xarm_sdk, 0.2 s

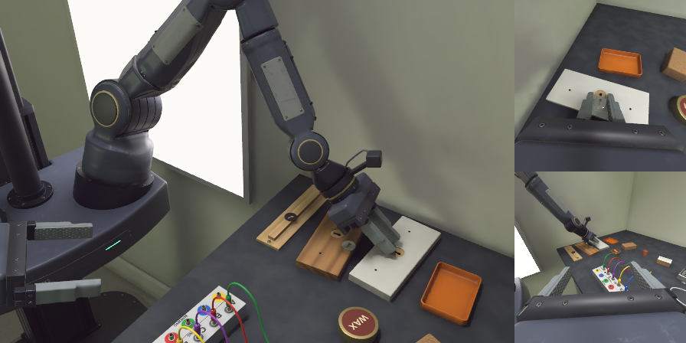R 394 -71 192, 41 88 -24, 91 -41 7, 110. L 577 396 36, 70 25 -66, 33 -94 0, 24. Camera 900 -249 675, -58 57 -58, 70 71 -1
right.set_servo_cartesian([394.3, -71.0, 192.1, 164.0, -75.6, 81.3])
right.set_gripper_position(850)
left.set_servo_cartesian([577.0, 395.7, 35.8, -179.6, -48.4, 19.1])
left.set_gripper_position(189)

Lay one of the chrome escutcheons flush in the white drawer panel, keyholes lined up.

right.set_servo_cartesian([394.2, -71.0, 192.2, 163.7, -75.6, 81.6])
left.set_servo_cartesian([581.4, 398.2, 34.9, -179.6, -48.3, 18.7])
left.set_gripper_position(161)
